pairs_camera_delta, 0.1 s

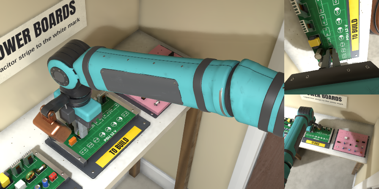R -151 90 1064, -3 68 73, 78 47 -41, 7. Camera 873, 3 -68 -73

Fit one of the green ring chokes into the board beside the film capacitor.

position x=+0 y=-1 z=+0 grip=+15
